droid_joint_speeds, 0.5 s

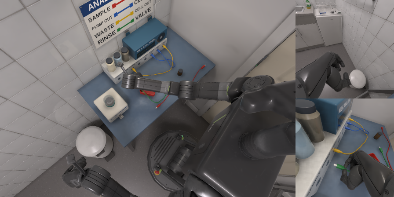R joints 40 -2 -35 66 -11 -105 139, 556 -129 27, 40 10 -91, -23 -95 -21, 0, tips 17 36 106, 19 53 108, 7 45 63, -10 43 56, -22 42 51. L joints 9 23 14 131 7 -105 83, 421 383 199, 53 -28 -80, -25 -95 17, 9, tips 18 -30 107, 17 -65 108, 6 -44 74, -10 -40 66, -21 -39 60. Torso joints 370. Base. Camera 180 211 958, 22 -30 -93, -79 -61 1

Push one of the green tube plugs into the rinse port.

[0.21, 0.01, -0.13, -0.31, 0.26, 0.06, 0.08, 1.00, 0.000, 0.000, 0.000, 0.000, 0.000, 0.000, 0.000, 0.000, 0.000, 0.000, 0.000, 0.000, 0.000, 0.000, 0.000, 0.00, 0.00, 0.00, 0.00, 0.00, 0.00, 0.00, 0.90, 0.000, 0.000, 0.000, 0.000, 0.000, 0.000, 0.000, 0.000, 0.000, 0.000, 0.000, 0.000, 0.000, 0.000, 0.000, 0.000, 0.000, 0.000, 0.000]
